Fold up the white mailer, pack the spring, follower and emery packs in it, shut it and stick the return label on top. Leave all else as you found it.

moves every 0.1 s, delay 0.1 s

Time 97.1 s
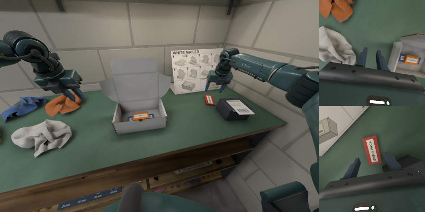C538 R583583393506597525598500478071e600534306 L413564345494594534598500517026e381517260

R501509502500499500500
R502519504
R502526505500499500500
R501526504500499500500
R501523502500499500500
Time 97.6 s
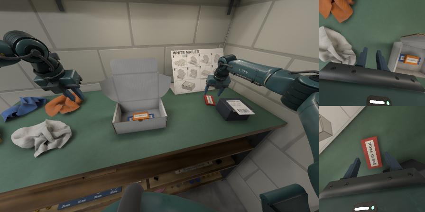C538 R583591394505597525598500480071e599537307 L413564345494594534598500517026e381517260

R500519501
R500516500
R500512500
R500506500
hold
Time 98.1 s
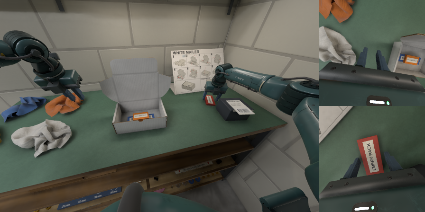C538 R584600395505597525598500480071e598541307 L413564345494594534598500517026e381517260

hold
R500500500500500500469
hold
hold
hold
hold
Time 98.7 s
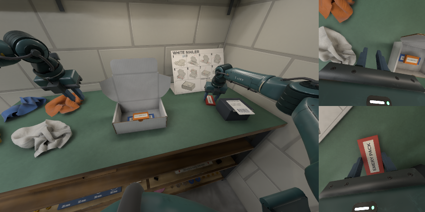C538 R584600395505597525598500480054e598541307 L413564345494594534598500517026e381517260

hold
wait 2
R500487500
R500473500
R499461500
R500457500
